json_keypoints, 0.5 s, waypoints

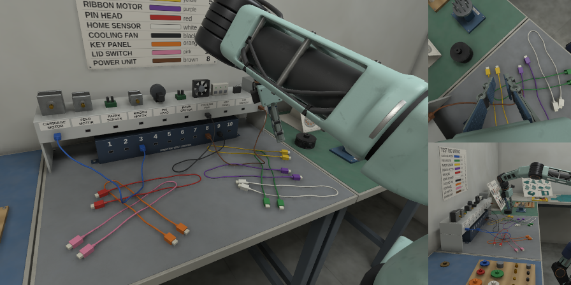R 506 -389 901, -26 -28 -92, -75 66 1, 26. Base. Camera 86 258 1263, 66 -58 -49, -63 -77 6
{"arm": {"points": [536.7, -354.4, 1011.5, 523.2, -403.6, 900.5, 488.7, -373.4, 900.8]}, "base": [0.0, 0.0, 0.000]}

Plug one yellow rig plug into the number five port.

{"arm": {"points": [530.2, -373.8, 984.3, 514.8, -423.4, 873.7, 481.6, -391.7, 873.6]}, "base": [-0.1, 0.0, 0.000]}
